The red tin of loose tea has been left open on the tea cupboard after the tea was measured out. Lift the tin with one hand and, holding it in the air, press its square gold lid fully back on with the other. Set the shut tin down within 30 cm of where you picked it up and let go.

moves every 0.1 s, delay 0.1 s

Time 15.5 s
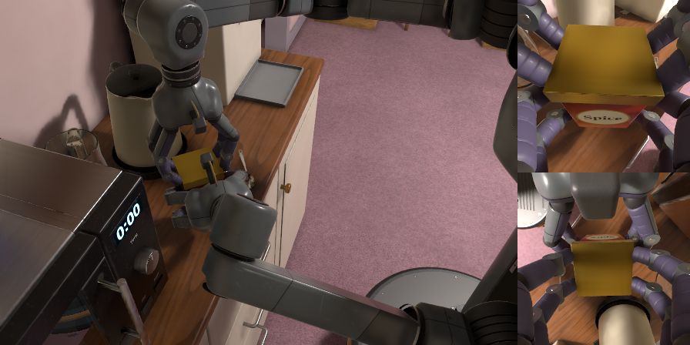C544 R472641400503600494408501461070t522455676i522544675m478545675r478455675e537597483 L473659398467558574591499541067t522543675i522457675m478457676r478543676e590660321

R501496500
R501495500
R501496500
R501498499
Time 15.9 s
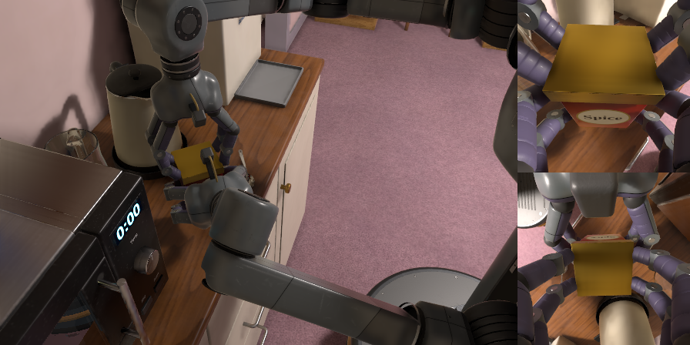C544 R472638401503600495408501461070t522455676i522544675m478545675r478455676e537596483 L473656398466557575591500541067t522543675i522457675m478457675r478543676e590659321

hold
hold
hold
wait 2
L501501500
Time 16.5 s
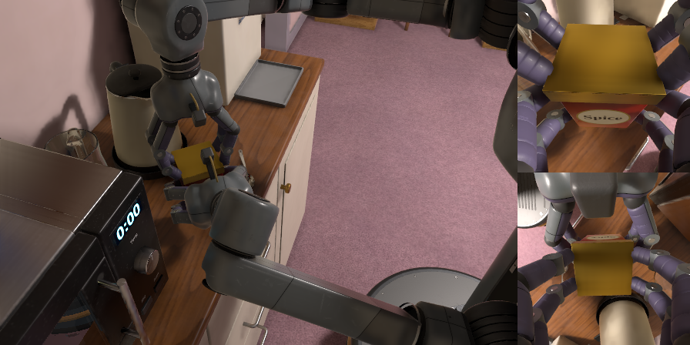C544 R472638400503600495408501461070t522455676i522544675m478545675r478455676e536595483 L473656398466557575591500541067t522543675i522457675m478457675r478543676e590659321

hold
hold
L500500500
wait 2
R500494500
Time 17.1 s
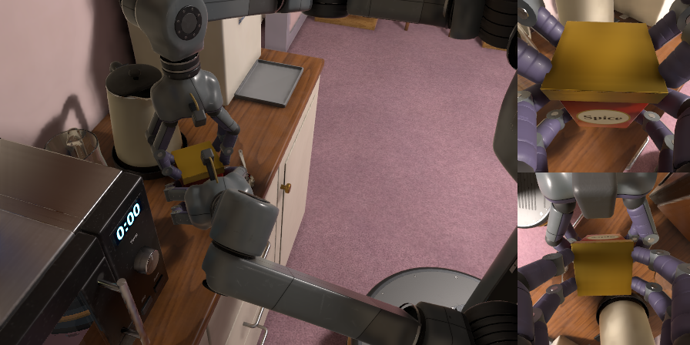C544 R472638400503600495408501461070t522455676i522544675m478545675r478455676e536595483 L473657398466557575591500541067t522543675i522457675m478457675r478543676e590660321

R500489500
R500488500499500498500
R500491500498500496500
R499493501497499495500
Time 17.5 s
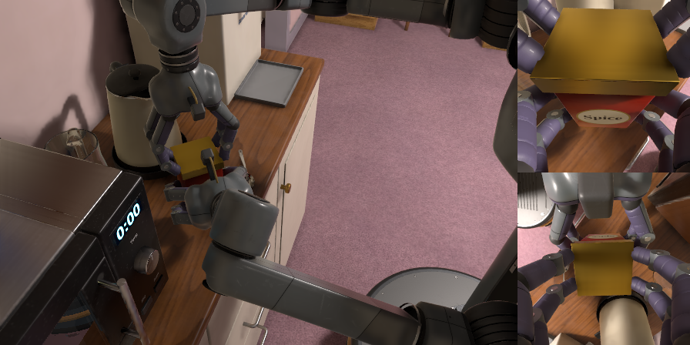C544 R472634400504600494408502461070t522455676i522544675m478545675r478455676e536594482 L473657398466557575591500541067t522543675i522457675m478457675r478543676e590660321

R499495501498499496500
hold
L501499499
R501500500500500500500
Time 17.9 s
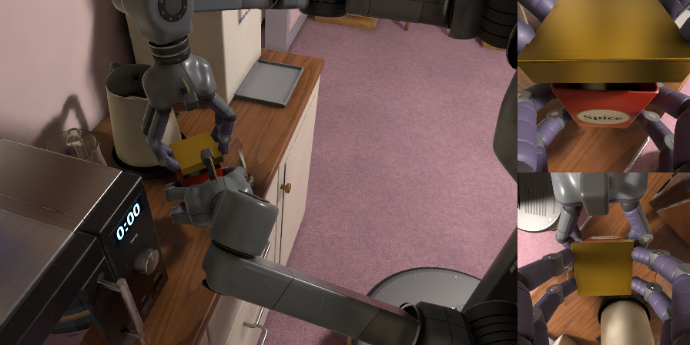C544 R472632400510599491408506460070t522455676i522544675m478545675r478455676e535594481 L473657398466557575591500541067t522543675i522457675m478457675r478543676e590660321

hold
R500500500
hold
L500498500
hold
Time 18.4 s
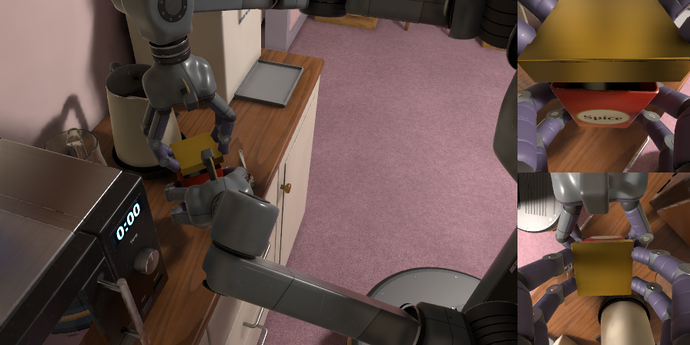C544 R472632400510599491408506460070t522455676i522544675m478545675r478455676e535594481 L473657398466557575591500541067t522543675i522457675m478457675r478543676e590660321

hold
L501499500
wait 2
R499502500
R497505501500501499500
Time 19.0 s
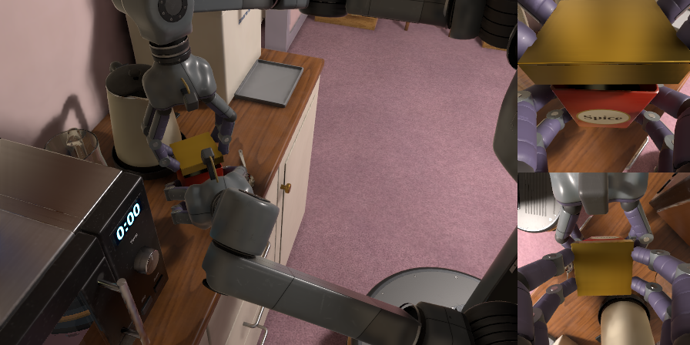C544 R472632400510599491408506460070t522455676i522544675m478545675r478455676e535594481 L473657398466557575591500541067t522543675i522457675m478457675r478543676e590659321

R498505501
R501503500
R504501499
R505500498500500501500
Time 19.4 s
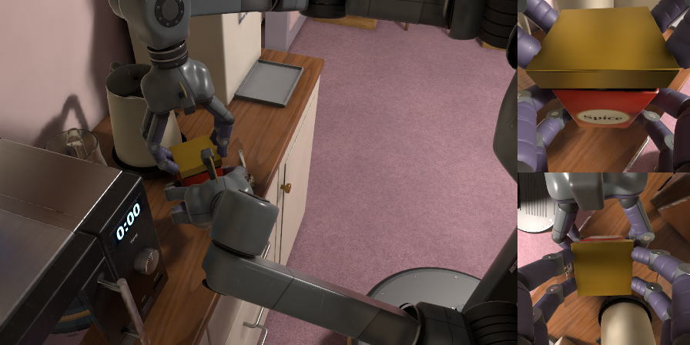C544 R471634401511599491408507461070t522455676i522544675m478545675r478455676e535595480 L473657398466557575591500541067t522543675i522457675m478457675r478543676e590659321

R504501498501500502500
R502502499501500503500
R501504499502500505500
R501504500502500505500
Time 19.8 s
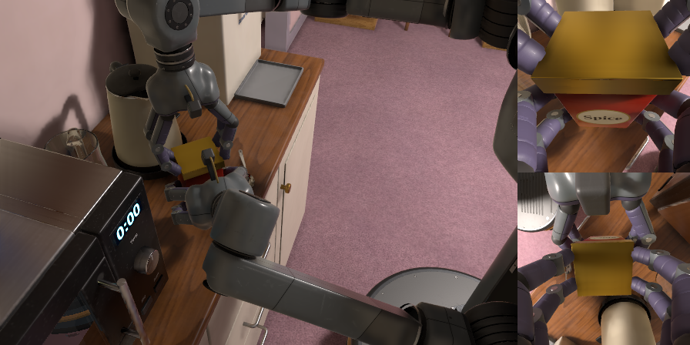C544 R472635400507599493408504461070t522455676i522544675m478545675r478455676e536595482 L473657398466557575591500541067t522543675i522457675m478457675r478543676e590660321

R500502500
hold
R500500500
hold
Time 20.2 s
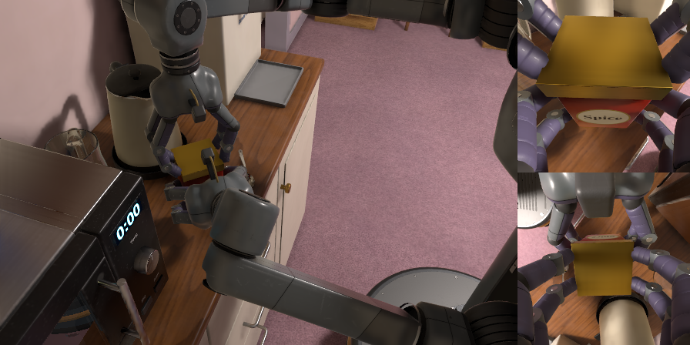C544 R472636400504600494408501461070t522455676i522544675m478545675r478455676e536595483 L473657398466557575591500541067t522543675i522457675m478457675r478543676e590659321

R501500500
R501505500
R501511500
R500514500
R500514500
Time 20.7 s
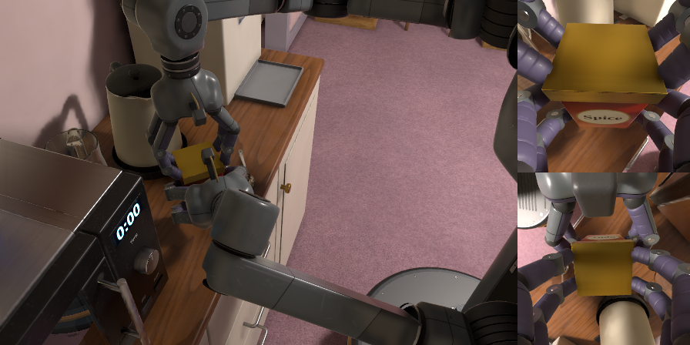C544 R472638400504600494408501461070t522455676i522544675m478545675r478455676e537596483 L473657398466557575591500541067t522543675i522457675m478457675r478543676e590659321

R501517500
R501520500
R501523500
R501524500
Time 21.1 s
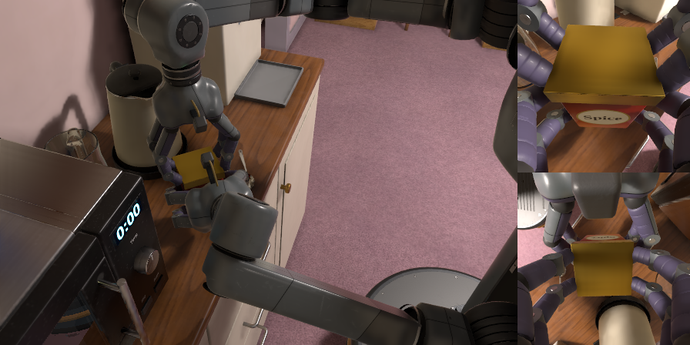C544 R472641400503600493408500461070t522455676i522544675m478544675r478455675e537597484 L473660398467558574591499541067t522543675i522457675m478457676r478543676e590660321

R501521500
hold
hold
R502510500
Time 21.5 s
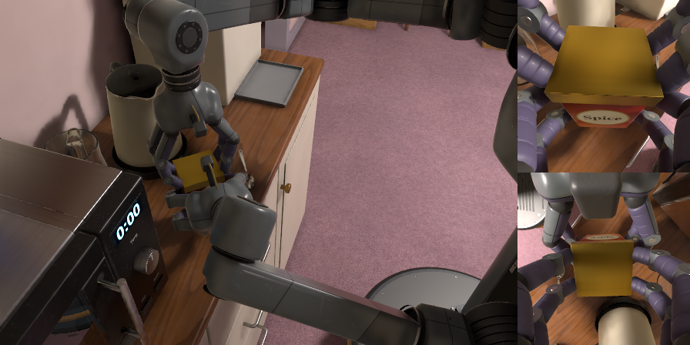C544 R472643400504600493408501461070t522454676i522544675m478544675r478455675e537598484 L473661398467559574591499542067t522543675i522457676m478457676r478543676e590660321

R502504500
R501498500
R501494500
R501492500
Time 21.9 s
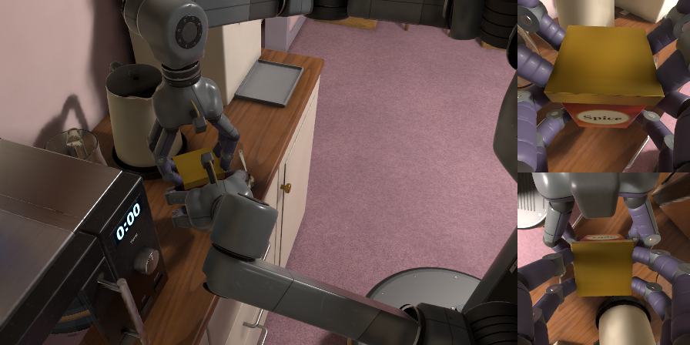C544 R472641400504600494408501461070t522454676i522544675m478544675r478455675e537597483 L473659398466558574591500541067t522543675i522457675m478457676r478543676e590660321

R501492499
R501495499
R501498499500500500500
hold
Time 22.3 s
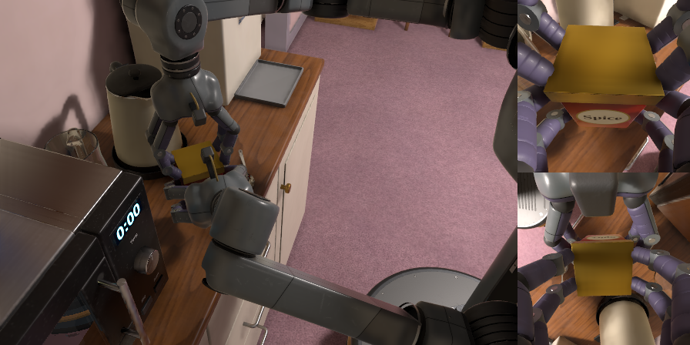C544 R472637400503600494408501461070t522455676i522544675m478544675r478455676e537596483 L473656398466557575591500541067t522543675i522457675m478457676r478543676e589659321

hold
R500500500
R500502500t500520496i500472494m500471494r500529494
Rt500507499i500490499m500490499r500510499
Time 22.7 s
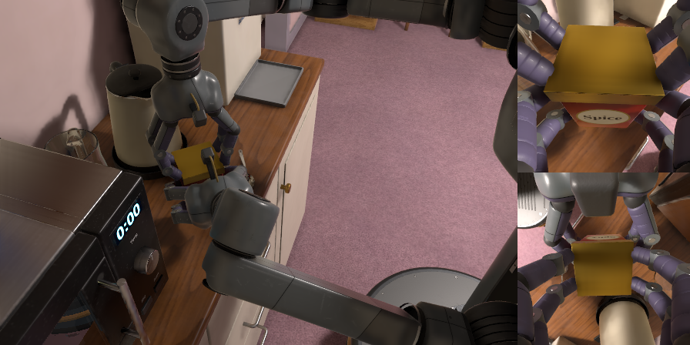C544 R472638400503600494408501461070t522455676i522544675m478545675r478455676e537596483 L473656398466557575591500541067t522543675i522457675m478457676r478543676e590659321

Rt500499500i500501500m500501500r500499500
Rt500498500i500502500m500502500r500498500
R501500500t500497500i500503500m500503500r500497500
Rt500497500i500503500m500503500r500497500
hold
Ri500503500m500502500
R500498500t500497500i500505500m500504500r500496500
R500492500t500490500i500511500m500511500r500489500
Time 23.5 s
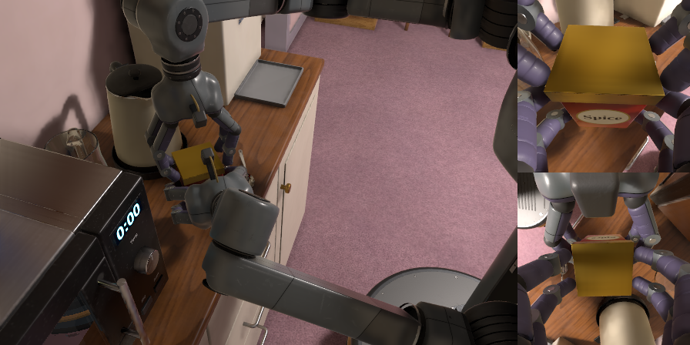C544 R472638400503600494408501461081t522449676i522549676m478549676r478450676e537596483 L473657398466557575591500541067t522543675i522457675m478457676r478543676e590659321

R502484500500500501500
R509477502499500504500m500507500 L501501496500498500500
R518473504498500508500 L502503491500495500500
R526479507497500512500 L503506486500490500500
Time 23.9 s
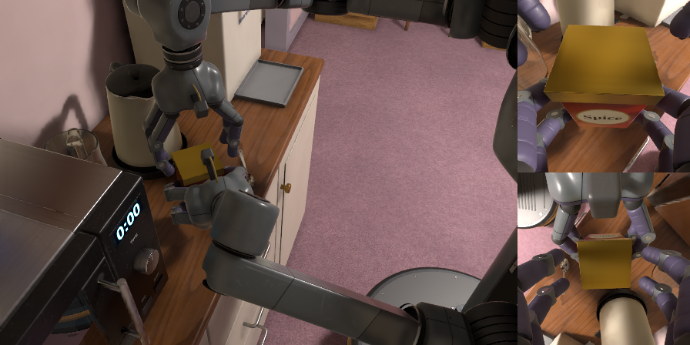C544 R473632401501600493408498461100t522440676i522559676m478560676r478440676e537594485 L473657398465557574591500542067t522543675i522457675m478457676r478543676e590660320

R533488508496500514500 L504509481500487500500e523513496
R535493509496500514500 L504511478500485500500e526514496
R534494509496500514500 L504511477500484500500e526513496
R532495508497500513500 L504512476499484500500e526511496
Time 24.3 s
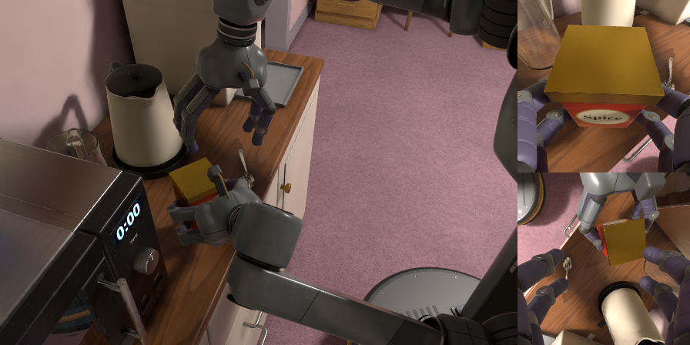C544 R486626404480597488410477462101t522440676i522560676m478560676r478440676e548593500 L474661390452557567581500558067t522543675i522457675m478457676r478543676e599665318

R529495506497500512500 L504513477500485500500e526510498
R522497505498500509500 L503512478500485501500e525509500
R514499503499499505500 L503514480500486501500e523508501
R506499501499499502500 L502515487500491500500e516505501
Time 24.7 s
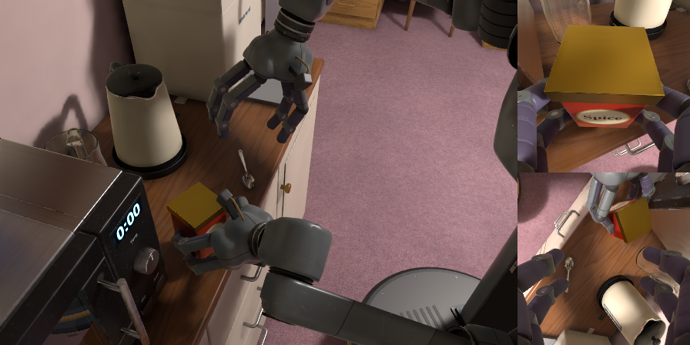C544 R497624406462591485416459463101t522440676i522560676m478560676r478440676e561590511 L475667379438557553565500576067t522543675i522457675m478457676r478543676e611669317

L500517494500496500500e510503501
L500513498e505502501
L501509500
L501504501
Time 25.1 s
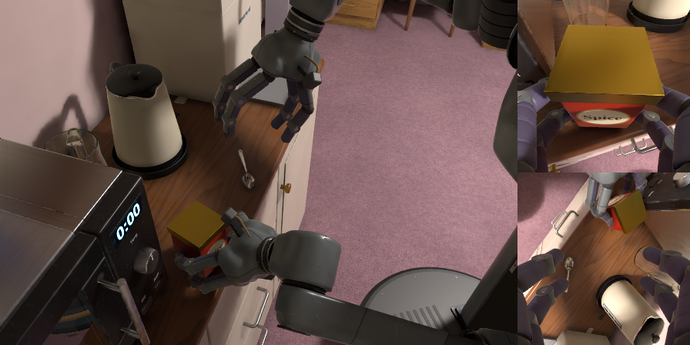C544 R499624407460590484418457463101t522440676i522560676m478560676r478440676e563590513 L475674375433557548558500581067t522543675i522457675m478457676r478543676e616671318

hold
hold
hold
Lt500487498i500519497m500520497r500481497
Lt499500500i500501500m500501500r500499500
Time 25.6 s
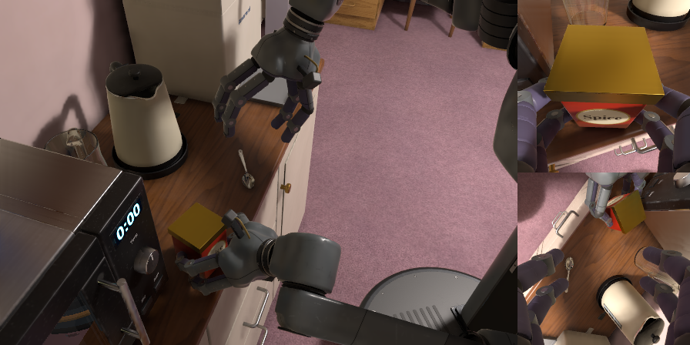C544 R499623407461590484417457463101t522440676i522560676m478560676r478440676e563590513 L475674375433557548558500581068t522543675i522457676m478456676r478543676e616671318

Lt500501500i500499500m500499500r500501500
L500502500t500503500i500498500m500498500r500502500
Lt500503500i500497500m500497500r500503500
Lt500503500i500498500m500498500
Lt500501500i500498500r500503500
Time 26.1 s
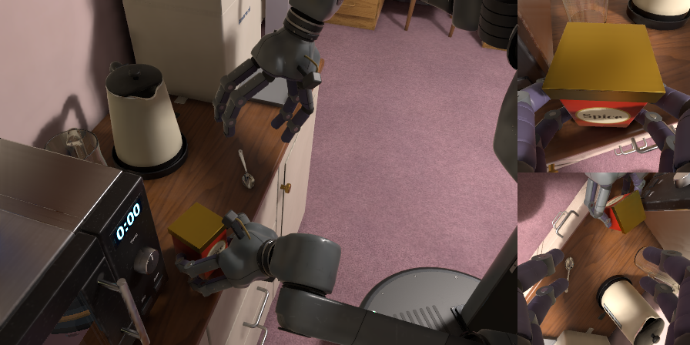C544 R499624407461590484417457463101t522440676i522560676m478560676r478440676e563590513 L475675375433557548559500581074t522547675i522453676m478453676r478546676e617671318

L500499500t500501500m500499500r500502500
L503497498t500508500i500492500m500492500r500509500
L508494494t500510500i500490500m500490500r500510500
L515489489
L522485484e516502491
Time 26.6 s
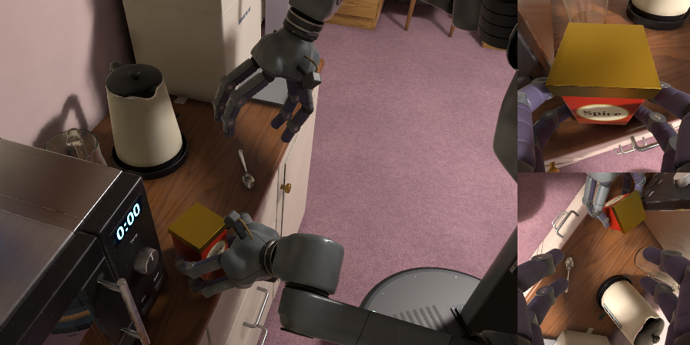C544 R499624407461590483417457463101t522440676i522560676m478560676r478440676e563590513 L476674374433557548558500581089t522554676i522446676m478446676r478554676e618672317

L528482480e520502489
L532479477e522501486
L529480480e519500487
L520486486
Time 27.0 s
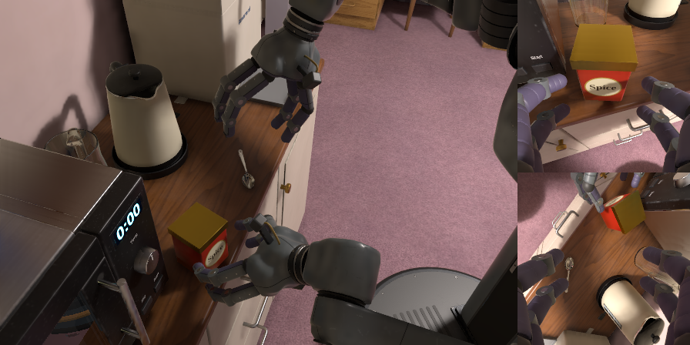C544 R499623407461590483417457463101t522440676i522560676m478560676r478440676e563590513 L488666366433557548558500581095t522557675i522443676m478443676r478557676e627673311

L511493492
L504497497
hold
hold
